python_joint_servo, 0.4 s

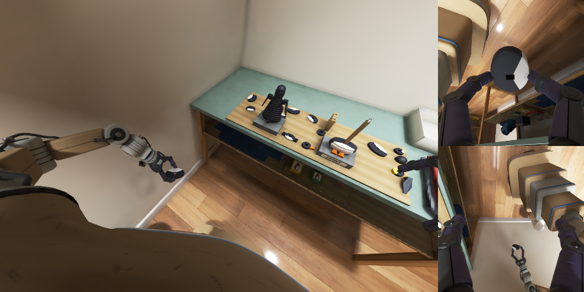R joints 134 54 -116 108 -84 40 -26, 333 -318 1065, -10 26 -96, -97 18 15, 126, tips 0 -74 146, 0 74 147. L joints 24 61 -47 94 -56 -10 -55, 329 346 721, 15 -36 -92, 92 39 0, 48, tips 0 31 145, 0 -33 146. Torso joints 495. Base. Head 20 52. Camera 91 26 1358, 58 21 -79, 34 -94 0
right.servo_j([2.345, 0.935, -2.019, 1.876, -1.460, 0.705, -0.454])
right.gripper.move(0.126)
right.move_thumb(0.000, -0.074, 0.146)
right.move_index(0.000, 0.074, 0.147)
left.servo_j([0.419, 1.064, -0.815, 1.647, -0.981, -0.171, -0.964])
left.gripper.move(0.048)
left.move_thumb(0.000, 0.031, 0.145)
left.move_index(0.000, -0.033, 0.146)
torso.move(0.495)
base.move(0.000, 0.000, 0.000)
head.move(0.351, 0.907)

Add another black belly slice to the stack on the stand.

right.servo_j([2.345, 0.937, -2.019, 1.880, -1.459, 0.704, -0.452])
left.servo_j([0.968, 0.838, -1.157, 1.387, -1.360, 0.019, -1.434])
left.gripper.move(0.033)
left.move_thumb(0.000, 0.001, 0.134)
left.move_index(0.000, 0.010, 0.128)
torso.move(0.496)
head.move(0.348, 0.907)
